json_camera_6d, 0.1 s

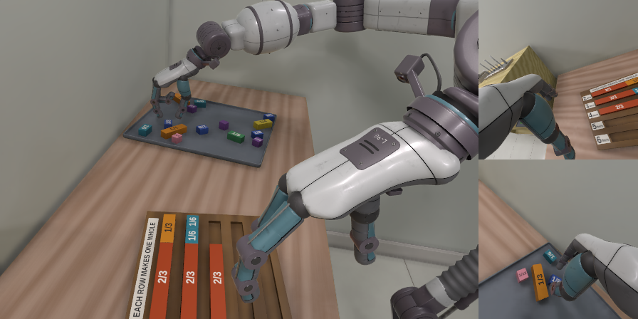R -212 -143 1118, -13 85 51, -98 -4 -18, 19, tips 22 31 153, 23 86 155, 9 54 93. L 74 107 387, -13 85 52, 94 -6 33, 119, tips 22 14 152, 30 -130 154, 6 -130 154. Base. Camera 543, 13 -85 -51
{"right": {"position": [-0.212, -0.143, 1.118], "rotation": [0.137, 0.524, -0.841, -0.982, -0.037, -0.184], "gripper": 0.019, "thumb": [0.022, 0.031, 0.153], "index": [0.023, 0.086, 0.155], "middle": [0.009, 0.054, 0.093]}, "left": {"position": [0.074, 0.107, 0.387], "rotation": [-0.316, -0.529, 0.787, 0.940, -0.064, 0.335], "gripper": 0.119, "thumb": [0.022, 0.014, 0.152], "index": [0.030, -0.130, 0.154], "middle": [0.006, -0.130, 0.154]}, "base": [0.000, 0.000, 0.000]}

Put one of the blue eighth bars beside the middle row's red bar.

{"right": {"position": [-0.218, -0.145, 1.131], "rotation": [0.135, 0.527, -0.839, -0.982, -0.040, -0.184], "gripper": 0.019, "thumb": [0.022, 0.031, 0.153], "index": [0.023, 0.086, 0.155], "middle": [0.009, 0.054, 0.093]}, "left": {"position": [0.074, 0.107, 0.387], "rotation": [-0.316, -0.529, 0.787, 0.940, -0.065, 0.334], "gripper": 0.119, "thumb": [0.022, 0.014, 0.152], "index": [0.030, -0.130, 0.154], "middle": [0.006, -0.130, 0.154]}, "base": [0.000, 0.000, 0.000]}
